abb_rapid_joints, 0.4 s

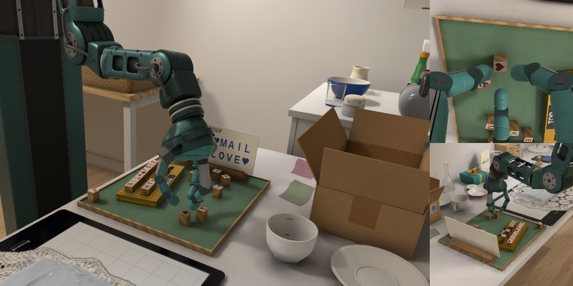R joints -1 10 84 -8 -55 -167, 506 -7 61, 0 0 -100, -99 17 0, 27, tips 0 -22 152, 19 11 152, -19 11 152. Torso joints 753. Base. Camera 923 -443 399, -60 72 -35, 75 65 8
MoveAbsJ [-0.8,9.9,84.5,-8.4,-55.3,-166.9], vmax, fine, tool0;
g_MoveTo 26.7;
Set_thumb [0.0,-21.7,152.3];
Set_index [18.6,10.7,152.2];
Set_middle [-18.8,10.9,152.4];
Set_torso [752.8];
Set_base [0.0,0.0,0.0];

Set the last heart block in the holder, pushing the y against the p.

MoveAbsJ [-1.0,10.1,82.7,-8.8,-53.7,-166.3], vmax, fine, tool0;
g_MoveTo 26.8;
Set_thumb [0.0,-21.0,152.3];
Set_index [18.7,10.7,152.2];
Set_middle [-18.7,11.2,152.4];
Set_base [-0.2,0.0,0.0];
